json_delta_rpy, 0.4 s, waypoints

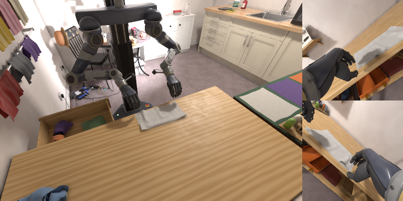R 449 -82 828, 42 9 -90, 87 23 43, 31, tips 15 24 124, 21 70 126, 4 70 125, -13 70 122, -27 73 109. L 462 180 826, 48 -7 -88, -87 12 -48, 27, tips 14 -26 124, 21 -68 125, 4 -68 125, -13 -68 122, -27 -70 110. Base. Camera 1084 -234 1449, -69 28 -67, 40 92 -3

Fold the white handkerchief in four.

{"right": {"position": {"x": 9.4, "y": 2.8, "z": 30.8}, "rotation": {"roll": -1.9, "pitch": 5.8, "yaw": 14.5}, "grip": 0.38, "thumb": {"thumb_x": 0.5, "thumb_y": -3.1, "thumb_z": 0.0}, "index": {"index_x": 0.0, "index_y": 3.2, "index_z": 0.0}, "middle": {"middle_x": 0.0, "middle_y": 4.0, "middle_z": 0.0}, "ring": {"ring_x": 1.0, "ring_y": 3.8, "ring_z": 0.0}, "little": {"little_x": 0.0, "little_y": 4.0, "little_z": 0.0}}, "left": {"position": {"x": -9.5, "y": 11.8, "z": 24.1}, "rotation": {"roll": 0.5, "pitch": 2.0, "yaw": -0.3}, "grip": 0.29, "thumb": {"thumb_x": 1.0, "thumb_y": 1.0, "thumb_z": 0.0}, "index": {"index_x": -0.1, "index_y": 0.3, "index_z": 0.0}, "middle": {"middle_x": 0.0, "middle_y": -0.8, "middle_z": 0.0}, "ring": {"ring_x": 0.0, "ring_y": -1.0, "ring_z": 0.0}, "little": {"little_x": 0.0, "little_y": -0.8, "little_z": 0.0}}, "base": {"forward": 0.1, "left": 0.0, "turn_left": 0.0}}
